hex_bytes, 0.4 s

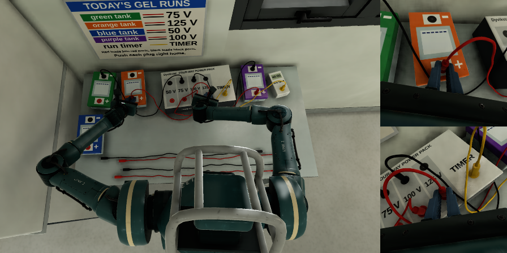R 92 1081 501, 23 68 69, 95 0 -31, 12. L -276 1103 491, 18 68 71, 97 1 -25, 12. Base. Camera 1193, 0 95 30, 100 0 0

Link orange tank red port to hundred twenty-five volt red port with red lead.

79880285E800800800FFF7928028598037F880AFFF800800800
